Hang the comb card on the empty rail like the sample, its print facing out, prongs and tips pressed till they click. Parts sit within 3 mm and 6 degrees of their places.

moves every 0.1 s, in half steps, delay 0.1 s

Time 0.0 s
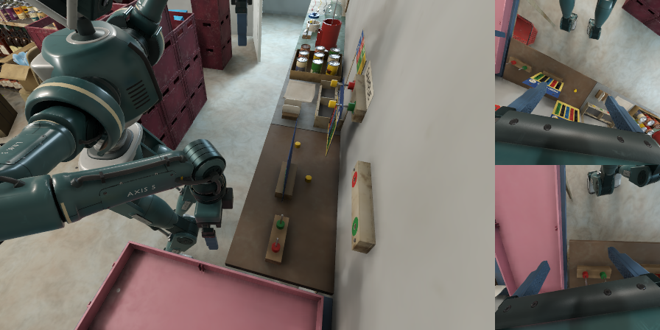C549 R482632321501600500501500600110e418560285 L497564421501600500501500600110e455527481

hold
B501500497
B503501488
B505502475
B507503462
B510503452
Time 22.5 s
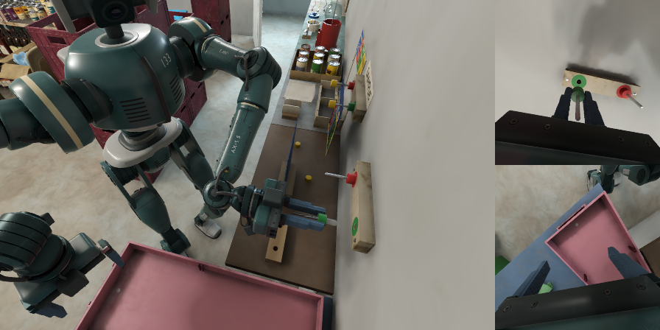C549 R422632286501600500565500576110e350560299 L539608311596500473527500596023e507572388

L506500500e504508500
hold
hold
L508500499
L518502499
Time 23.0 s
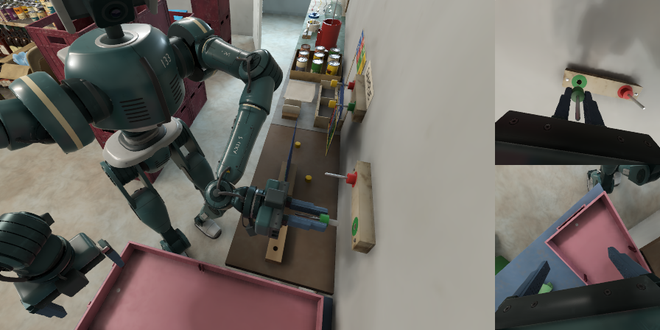C549 R422632286501600500565500576110e350560299 L539608311596500473527500596023e508574389

L528502498
L532502496500498500500
L532502496
L528502494
L526500494
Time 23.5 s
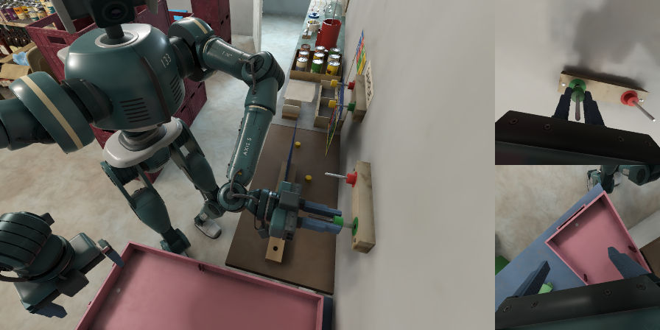C549 R422632286501600500565500576110e350560299 L547608310597500474526500597023e510576389

L524500492
L528500494
L530500494
L528500494e508514505
L530500492e508516505
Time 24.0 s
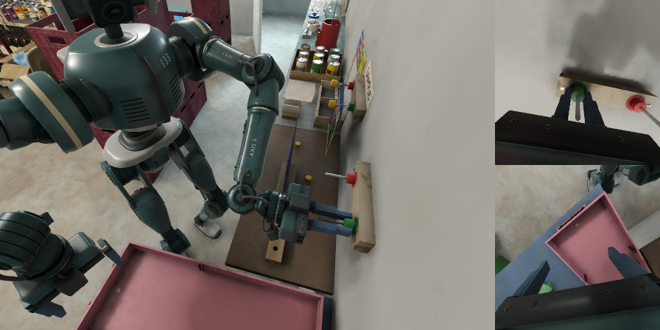C549 R422632286501600500565500576110e350560299 L551608309597500474526500597023e510577390

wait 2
L520500497
hold
L518500497
L508500499
L496500502
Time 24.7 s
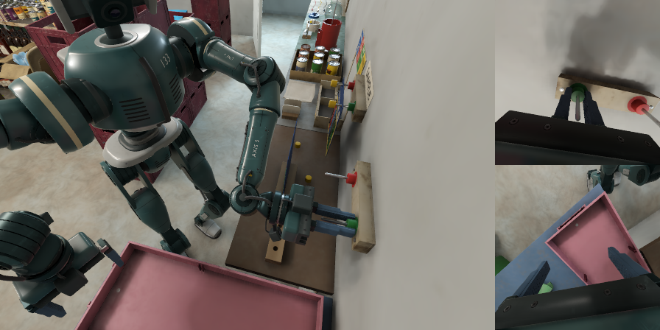C549 R422632286501600500565500576110e350560299 L553608308597500474526500597023e511579390

L494500502
hold
hold
L496500502500500500513
hold
hold
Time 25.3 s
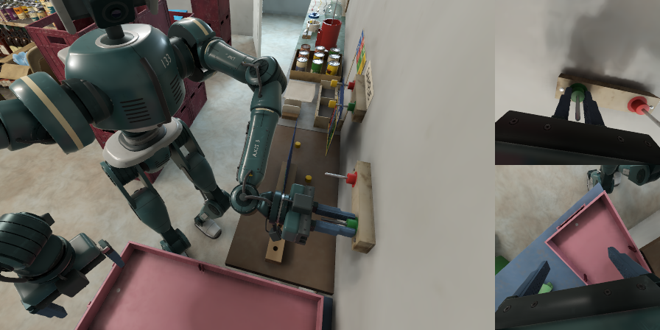C549 R422632286500600500565500576110e350560299 L552608308597500474526500597023e511579390

L498500500
hold
hold
hold
L490500503500500500510
L482500505
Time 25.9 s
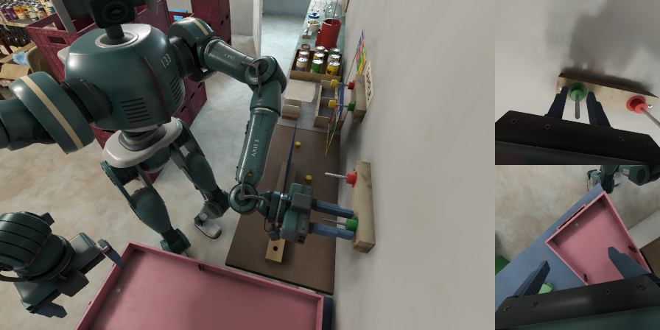C549 R422632286501600500565500576110e350560299 L552608309597500474526500597036e511579390

L475498510496498504500
L473496514495496508516
L473494518491492515500
L477492520489488521500
L485488521486486525500
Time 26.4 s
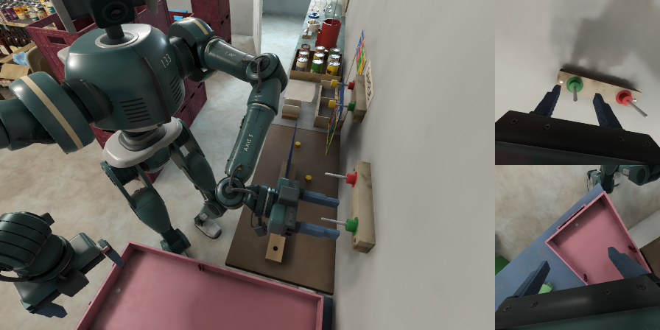C549 R422632286501600500565500576110e350560299 L545607312597507478522507597062e512577391

L493488520484486527500e507484508
L495490520484484529500
L493488520484484529500
L491488519484484529500
L493488520484486529500
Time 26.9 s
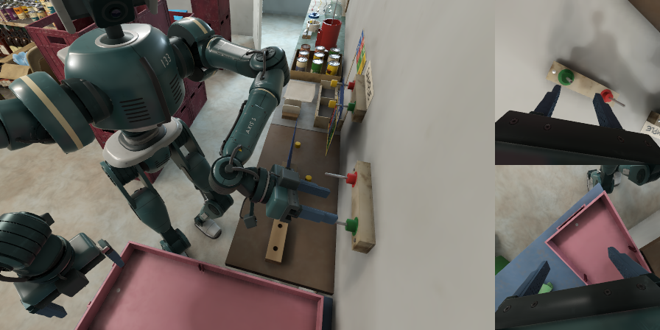C549 R422632286501600500565500576110e350560299 L542604318595530488504525597062e514574394

L493490520484486529500
L493490520484484529500
L493492522484484529500
L496494526484484529500
L498498534484484529500e524496531
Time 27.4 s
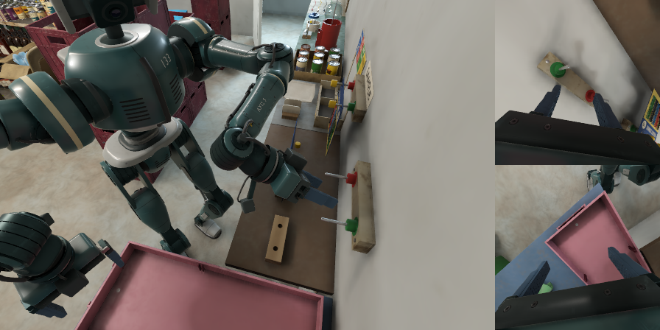C549 R422632286501600500565500576110e350560299 L540602323585552494484537592062e518573397

L500502538484484529500e526494534
L503504542484486527500e531496542
L503506546484486529500e531494544
L503506546484484529500e531498550
L503504546484484529500
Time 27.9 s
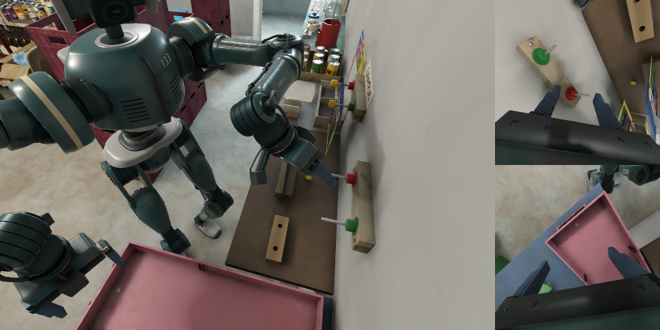C549 R422632286501600500565500576110e350560299 L541602335567574495459543580062e525572407

L503506546484484529500
L503506544484484529500
L503504544484486529500
L503504544484486529500
L503502544484484529500
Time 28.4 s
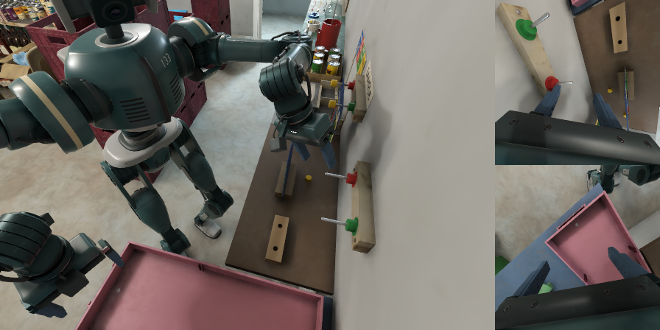C549 R422632286501600500565500576110e350560299 L541603347546588489437541566062e533576421

L503502544484484529500
L503502544484486529500
L503504544484486531500
L503502544484484531500e510514557
L503500542484484529500
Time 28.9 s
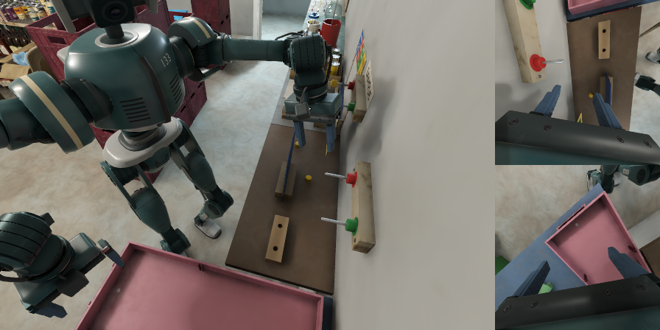C549 R422632286501600500565500576110e350560299 L542604359522595480419530550062e538583436

L503500542484486529500
L503500542484486529500
L503500542486484529500
L503500542486486529500
L500500538486488525500
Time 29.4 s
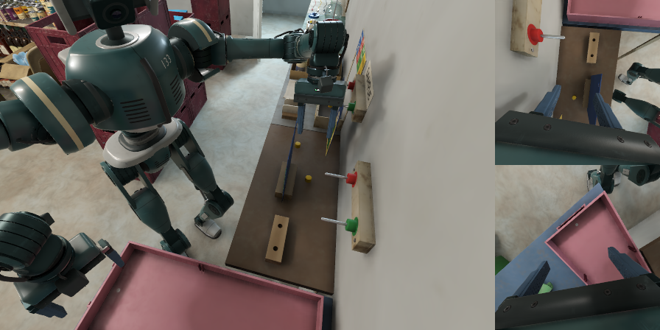C549 R422632286501600500565500576110e350561299 L543604371500594467407512535062e539588453

L498498532487488521500
L496498524491492517500
L493500516495496510500
L493500509
L494500504
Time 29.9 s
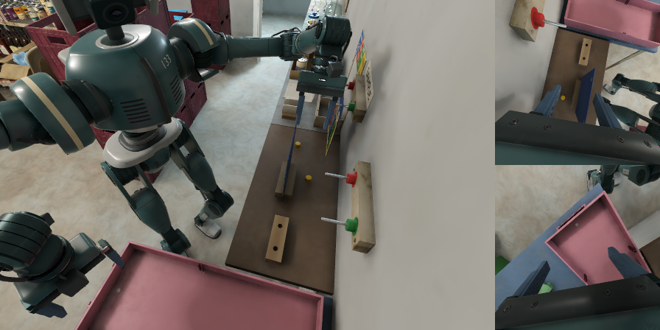C549 R422632286501600500565500576110e350560299 L542604378489590458404501527062e537591465

L496500500
hold
hold
hold
L492510499
L482520497
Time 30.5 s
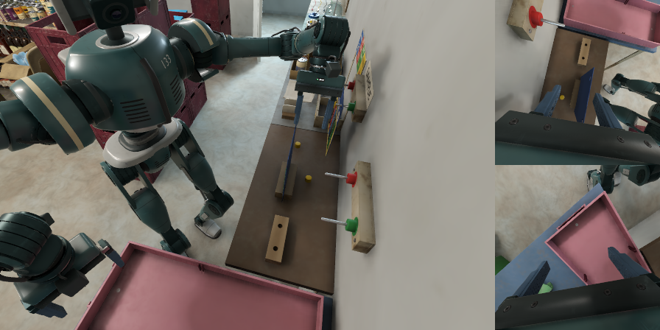C549 R422632286501600500565500576110e350560299 L541604378489590458404500527062e537592465

L472536496
L464548494500498502468
L468558496
L476562498
L486560499
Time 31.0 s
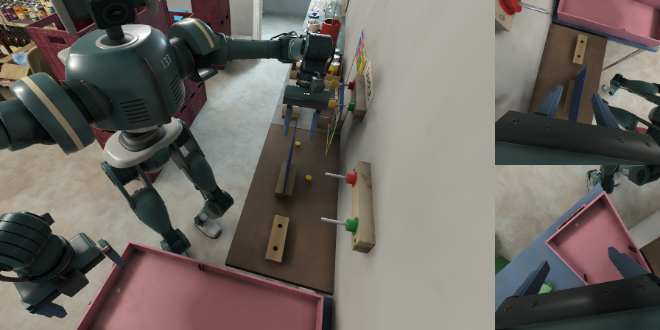C549 R422632286501600500565500576110e350560299 L534614376488590458404500526050e536596468

L494552498
L498536500
L500520500
L500508500
hold
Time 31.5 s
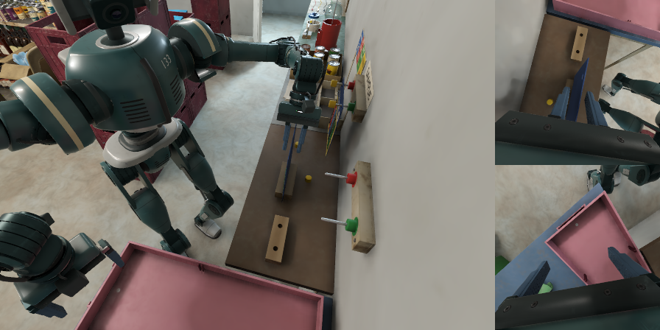C549 R422632286501600500565500576110e350560299 L532626376488590458404500526030e535600471

hold
L500500500500500500470
hold
hold
hold
hold
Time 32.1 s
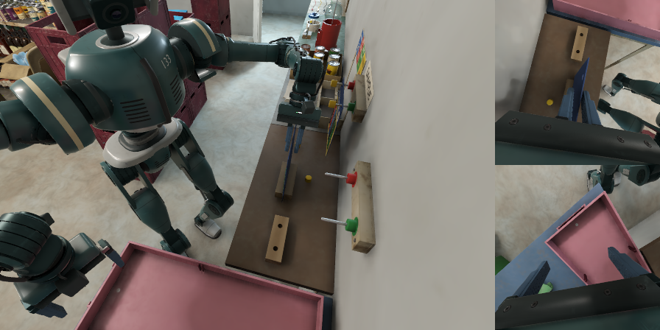C549 R422632286501600500565500576110e350560299 L532627376488590458404500526011e535600471

hold
hold
hold
hold
L500494502
L500486500
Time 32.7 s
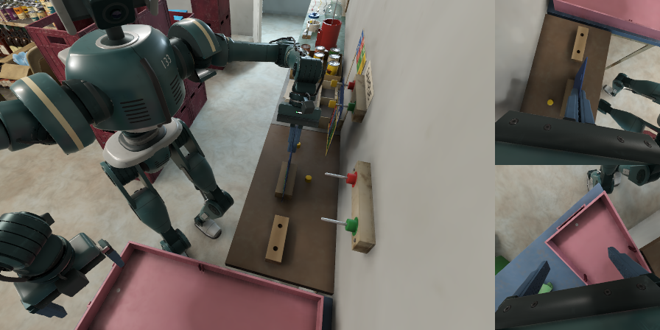C549 R422632286501600500565500576110e350560299 L532627376489590458403501526002e535600471

L498472498
L498460494e505482490
L499454482500500500500
L500456466
L500466444500500498500
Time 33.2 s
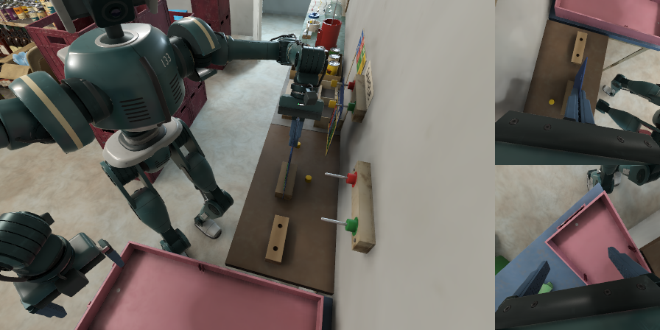C549 R422632286501600500565500576110e350560299 L532618375489590458403500526002e536597467

L499476424
L498486410498500496500
L500492404
L500496402500500496500
L500496402500500494500
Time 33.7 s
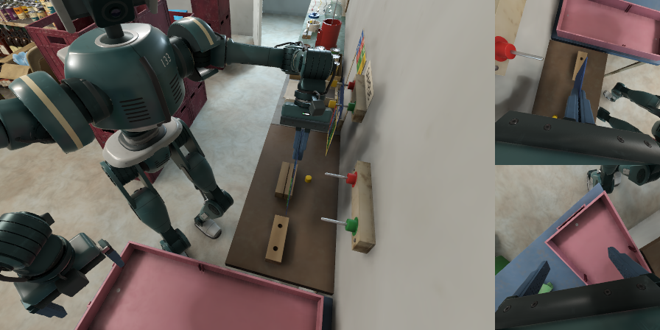C549 R422632286500600500565500576110e350560299 L532613354490590457404502526002e538595446

L500494402498500494500
L500494404
L502496414498500496500e477480423
L505496429e478480439
L509496451498498496500e483486461
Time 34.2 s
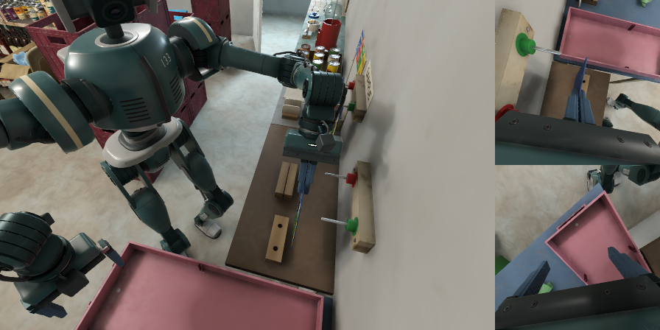C549 R422632286500600500565500576110e350560299 L531611328493590457404505527002e534591421

L510498471
L509500485
L508500495
hold
hold
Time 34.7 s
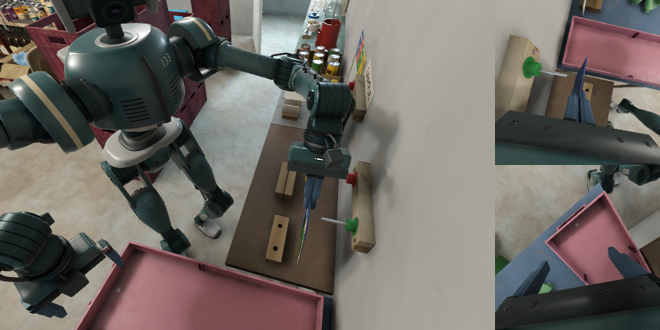C549 R422632286501600500565500576110e350560299 L533611321495590457404507526002e531588415

L500500500
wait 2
L506500500
L512502497
L518502497
L524504496
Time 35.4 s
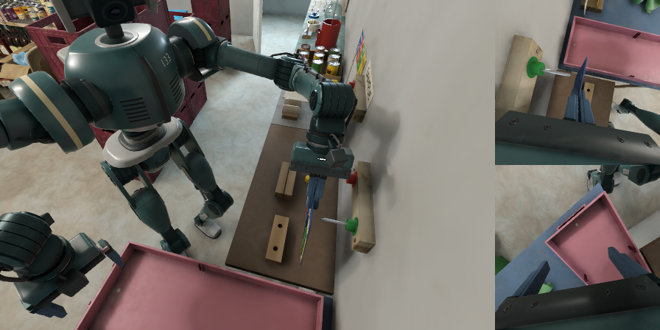C549 R422632286501600500565500576110e350560299 L535611321495590456404507526002e531588414

L524502496
L524500494
L526498492
L530500492
L530502492
